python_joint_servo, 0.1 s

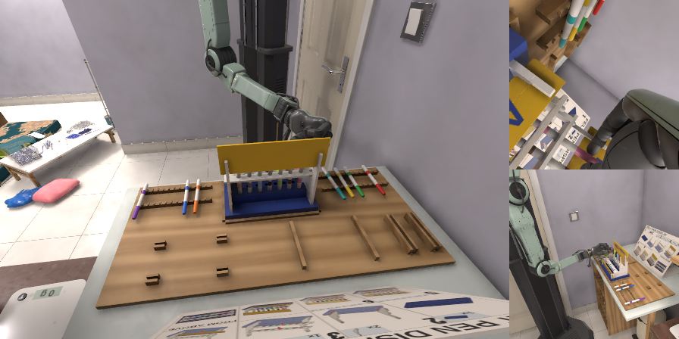R joints -105 -4 83 -115 -37 27, 113 561 164, 82 56 7, -57 82 8, 4, tips 19 40 148, 21 72 151, 8 54 79, -13 50 71. Torso joints 788. Base. Camera 453 913 489, -39 -68 -62, -86 51 -1
arm.servo_j([-1.828, -0.063, 1.455, -2.005, -0.646, 0.476])
arm.gripper.move(0.004)
arm.move_thumb(0.019, 0.040, 0.148)
arm.move_index(0.021, 0.072, 0.151)
arm.move_middle(0.008, 0.054, 0.079)
arm.move_ring(-0.013, 0.050, 0.071)
torso.move(0.788)
base.move(0.000, 0.000, 0.000)

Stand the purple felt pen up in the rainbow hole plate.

arm.servo_j([-1.864, -0.082, 1.497, -1.934, -0.670, 0.410])
arm.gripper.move(0.003)
arm.move_index(0.021, 0.073, 0.151)
arm.move_middle(0.008, 0.052, 0.084)
arm.move_ring(-0.013, 0.049, 0.078)
